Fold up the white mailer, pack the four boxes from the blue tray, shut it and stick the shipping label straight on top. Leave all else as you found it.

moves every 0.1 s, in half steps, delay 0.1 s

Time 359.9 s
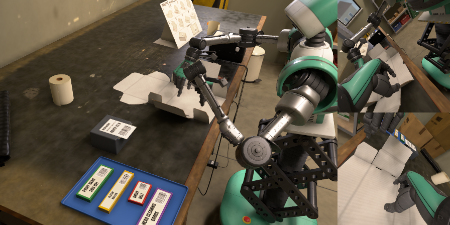C535 R528672538501600502439502421043t515507625i515587628m506544572r490540565l479539558e609628604 L545656494504600508454509412010t515471624i516436625m506457574r490460565l478461559e574649412

Rt499484499
R500500500t499503500i499495497
Rt499515499i499489498l500500501 Lt500501500
Rt500510499i500494498
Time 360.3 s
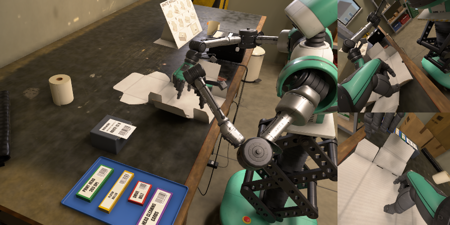C535 R528675539501600502439502421041t515508625i515583628m506544574r490540566l479539559e610630604 L545659494504600508454509412013t515472624i515434625m506456574r490460566l478461559e575650412

Rt500495499i500508498
R501498499t500486500i500513499
Rt500485500i500514499
hold
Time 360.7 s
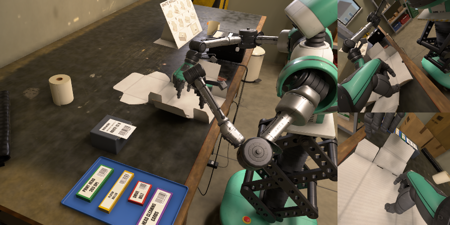C535 R528675538501600502439502421046t515505625i515589625m506544574r490540566l478539559e610630604 L545659494504600508454509412013t515473624i515434625m506456574r490460566l478461559e575650412

hold
Ri500501500
hold
R500512500 L500510500
R500538500 L499532499
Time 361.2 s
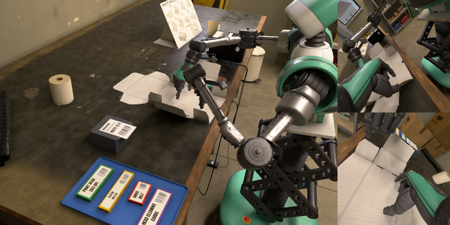C535 R528675538501600502439502421057t515498624i515596625m506544574r490540566l478539559e610630604 L545659494504600508454509412013t515473624i515434625m506456574r490460566l478461559e575650412

R500552500 L499546499
R500546500 L500544500
R501528499 L500530500
R503520500
